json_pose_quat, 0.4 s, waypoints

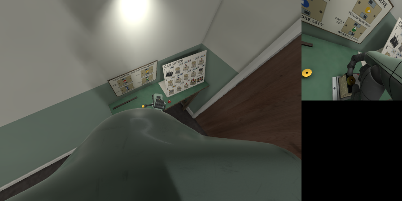R 500 -156 72, 3 -1 -100, 95 -31 3, 4, tips 8 40 128, 37 72 130, 8 54 84, -13 50 74. Camera 91 -14 965, 44 -10 -89, -22 -98 0
{"arm": {"position": [0.500, -0.156, 0.072], "rotation": [0.010, 0.808, 0.589, 0.008], "gripper": 0.004, "thumb": [0.008, 0.040, 0.128], "index": [0.037, 0.072, 0.130], "middle": [0.008, 0.054, 0.084], "ring": [-0.013, 0.050, 0.074]}}

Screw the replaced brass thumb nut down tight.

{"arm": {"gripper": 0.000, "thumb": [0.016, 0.048, 0.126], "index": [0.032, 0.064, 0.127]}}
